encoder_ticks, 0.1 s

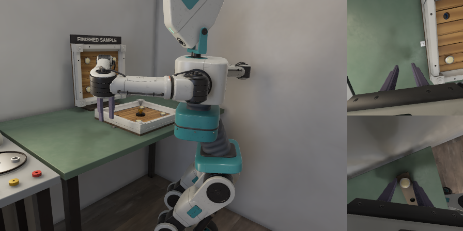R joints 92 144 -93 105 -92 89 -70, 32 -645 32, 0 0 -100, -51 86 0, 56. L joints 90 18 -82 89 -90 98 -140, 466 41 94, 0 0 -100, -52 -85 0, 45. Torso joints 284. Base. Camera 0 1104 476, 13 -94 -30, -99 -15 6
3091,3683,990,3238,1004,3056,1254,56,3074,2251,1113,3061,1025,3159,450,45,284,0,0,2048

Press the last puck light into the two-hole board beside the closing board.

3092,3684,986,3238,1002,3052,1254,56,3074,2251,1113,3061,1025,3159,451,45,284,0,0,2048
